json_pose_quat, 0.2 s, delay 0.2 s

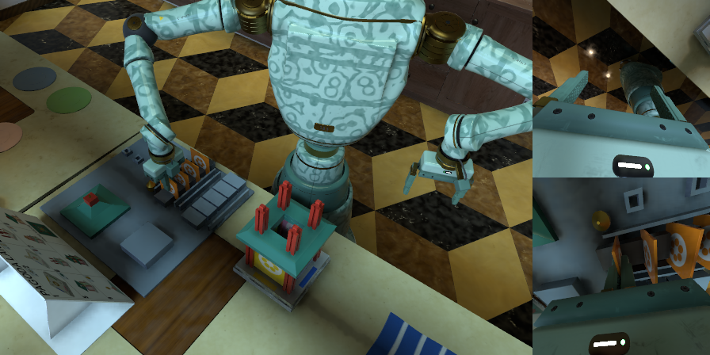R 372 -414 59, 0 0 -100, -91 41 0, 3. L 348 296 218, -1 -1 -100, 0 -100 1, 110. Base. Camera 1108 12 1009, -66 -12 -74, -23 97 5
{"right": {"position": [0.372, -0.414, 0.059], "rotation": [0.002, 0.543, -0.840, 0.000], "gripper": 0.003}, "left": {"position": [0.348, 0.296, 0.218], "rotation": [0.004, 1.000, 0.000, -0.005], "gripper": 0.110}, "base": [0.000, 0.000, 0.000]}

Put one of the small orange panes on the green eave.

{"right": {"position": [0.378, -0.403, 0.129], "rotation": [0.002, 0.543, -0.840, 0.001], "gripper": 0.000}}
